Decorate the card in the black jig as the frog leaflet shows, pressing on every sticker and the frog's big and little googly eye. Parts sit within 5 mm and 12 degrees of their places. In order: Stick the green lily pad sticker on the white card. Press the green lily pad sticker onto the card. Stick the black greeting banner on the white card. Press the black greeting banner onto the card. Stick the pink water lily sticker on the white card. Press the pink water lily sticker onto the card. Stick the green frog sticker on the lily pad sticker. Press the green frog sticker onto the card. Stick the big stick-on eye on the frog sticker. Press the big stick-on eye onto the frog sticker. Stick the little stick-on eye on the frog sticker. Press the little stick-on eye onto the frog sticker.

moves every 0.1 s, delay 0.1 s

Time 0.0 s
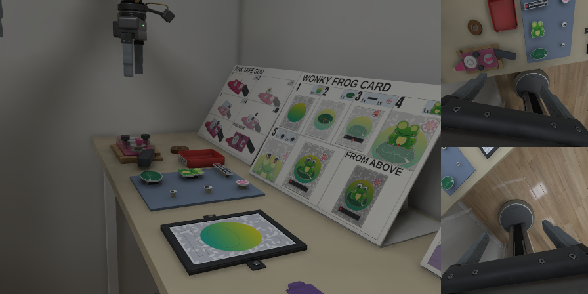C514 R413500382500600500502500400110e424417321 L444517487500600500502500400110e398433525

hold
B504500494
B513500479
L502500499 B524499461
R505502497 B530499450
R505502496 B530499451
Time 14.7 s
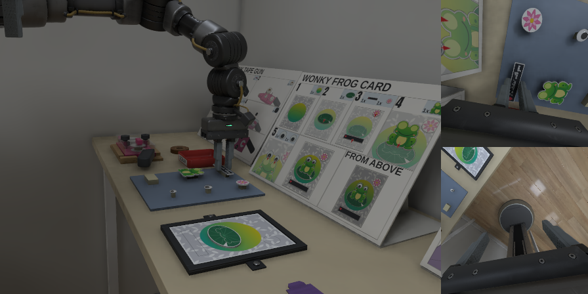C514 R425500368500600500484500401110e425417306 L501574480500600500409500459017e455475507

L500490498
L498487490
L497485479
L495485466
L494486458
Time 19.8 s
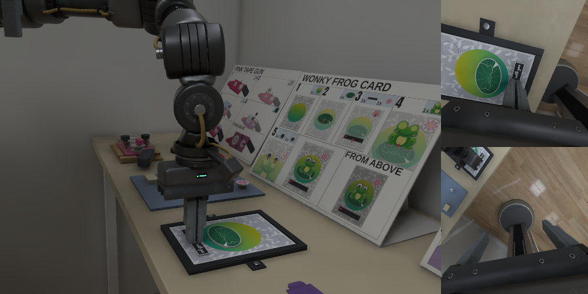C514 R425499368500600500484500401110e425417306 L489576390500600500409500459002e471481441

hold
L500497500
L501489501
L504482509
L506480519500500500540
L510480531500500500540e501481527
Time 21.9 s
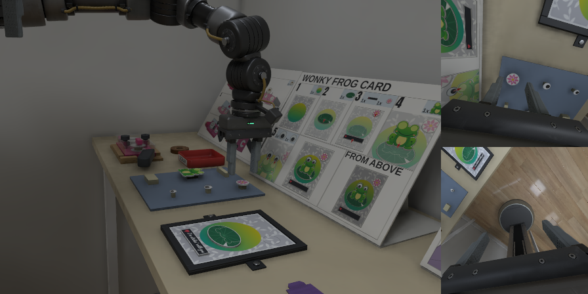C514 R425500368500600500484500401110e425418306 L512568455499600500409499459046e465473485

hold
hold
L500506499500500500497
L500513499500500500497e502504496
L500514499e502505496
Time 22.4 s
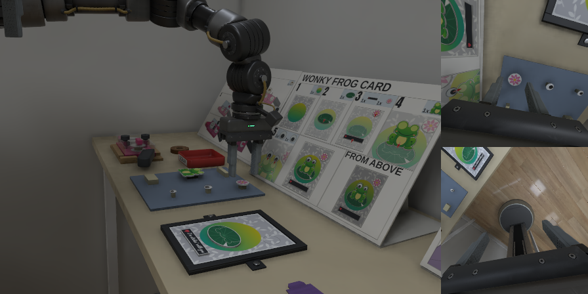C514 R425500368500600500484500401110e425418306 L512570455500600500409500459045e466474485

L500510499
L499506500
L500502500
hold
hold
L500500500500500500481
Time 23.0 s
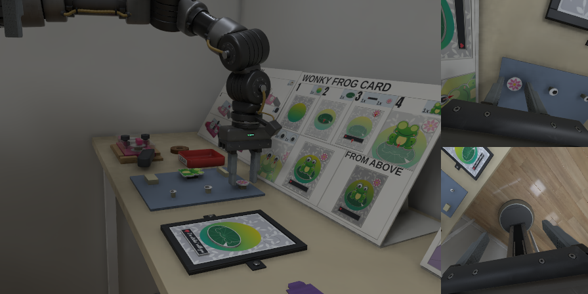C514 R425500368500600500484500401110e425417306 L512574455500600500409500459043e466476484

hold
hold
hold
L500499500
L500495500500500500495
L500490498
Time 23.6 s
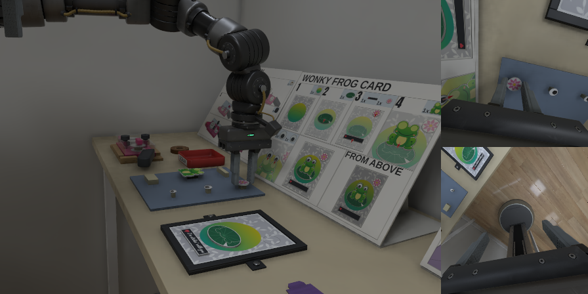C514 R425500368500600500484500401110e425417306 L512574455500600500409500459029e466476484

L501485490
L503482479
L505481465
L506483453
L507487447
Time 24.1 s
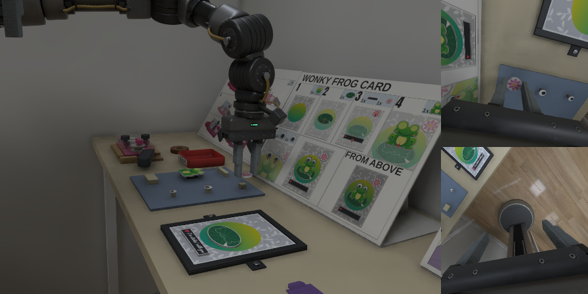C514 R425500368500600500484500401110e425417306 L513566447500600500409500459029e468472479

L507492445
L507498445
L507501445e502504444
L508506444
L508509445
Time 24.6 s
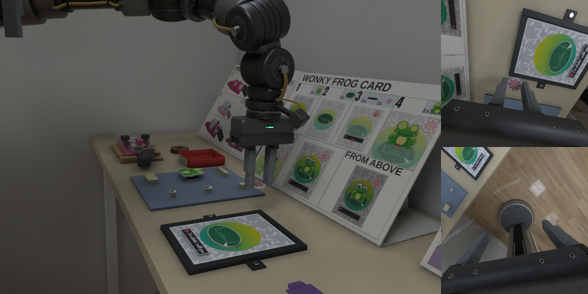C514 R425500368500600500484500401110e425417306 L517563418499600500409499459029e471473452

L506514453
L505516464
L504514476
L503511485
L501506494
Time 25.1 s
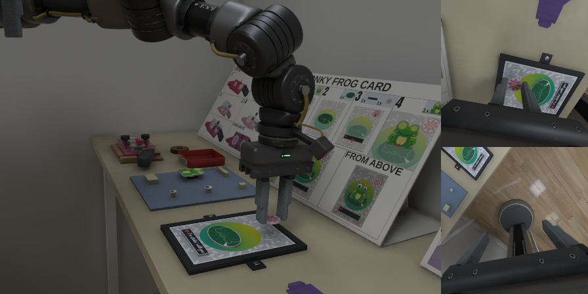C514 R425500368500600500484500401110e425417306 L521570396499600500409499459029e466484422

L500503498
hold
hold
L500506500
L499511500
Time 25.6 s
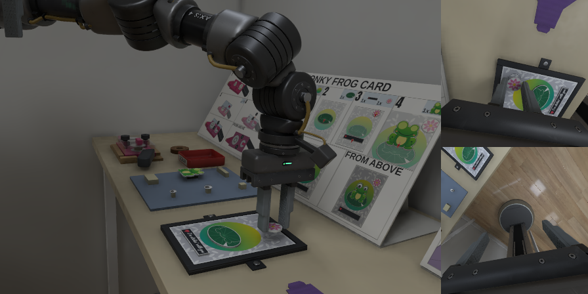C514 R425500368500600500484500401110e425417306 L521571394500600500409500459029e464486418

L499512500
L500510500
L500506500
L500503500500500500510
L500501500500500500507
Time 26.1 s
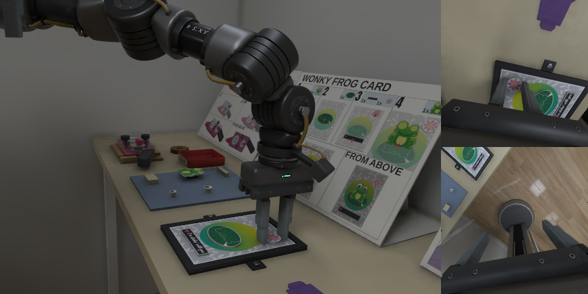C514 R425500368500600500484500401110e425417306 L521577394500600500409500459029e464491417

hold
hold
L500499500
L500497500
L500494500
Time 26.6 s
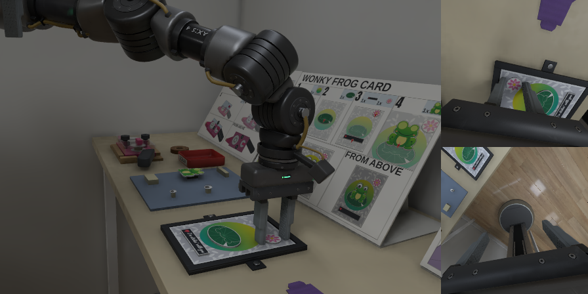C514 R425500368500600500484500401110e425417306 L521577394500600500409500459036e463491417

L499495500
L499497500
hold
hold
L500500500500500500471
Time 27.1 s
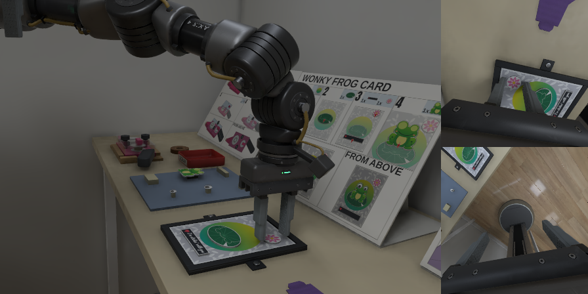C514 R425500368500600500484500401110e425417306 L521575394500600500409500459036e464489417

hold
hold
hold
hold
hold
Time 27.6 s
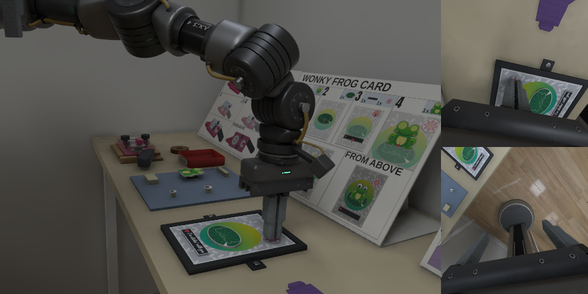C514 R425500368500600500484500401110e425417306 L521575394500600500409500459004e464489417

hold
L500502500
L500504500
L500505500
L500505500
L500504500
hold
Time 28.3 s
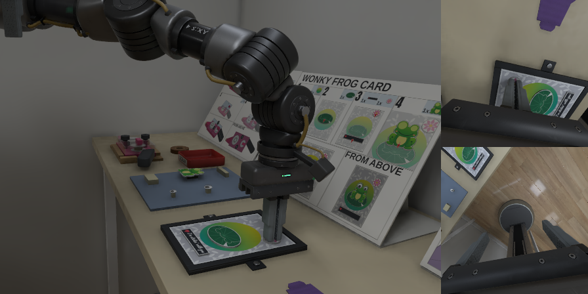C514 R425500368500600500484500401110e425417306 L521576394500600500409500459004e463491417

hold
L500497500
L499490502
L495484510
L490482519500500500540
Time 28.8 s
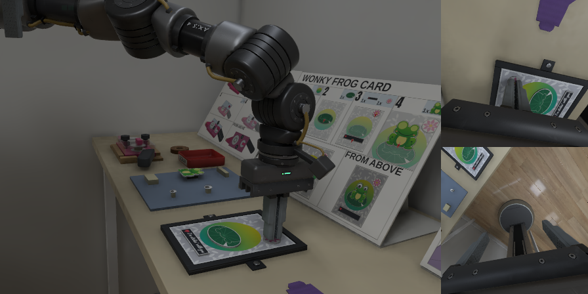C514 R425500368500600500484500401110e425418306 L521575394500600500409500459004e464489418

L486481530500500500540
L482482538500500500540e515474570
L480485542499500500540e508477570
L478488545500500501540e502482564
L477492545500500501500e497482558
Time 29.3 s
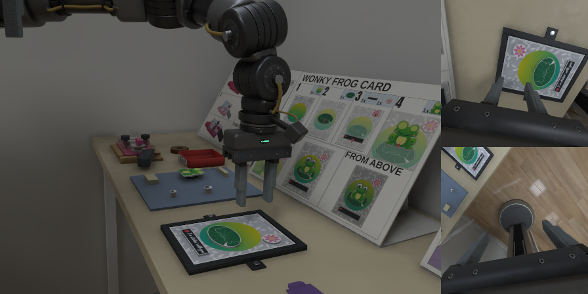C514 R425500368500600500484500401110e425417306 L513566410501600500409501459051e471476450

L476494547e494486554
L476495547e491490552
L476498548e488495551
L477499547e486498548
L477500546e483497548
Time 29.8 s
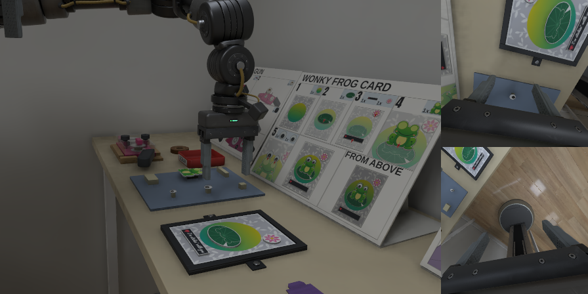C514 R425500368500600500484500401110e425418306 L501562434501600500409501459076e467469480

L477502546
L477503546
L477505546
L478507545
L480508539
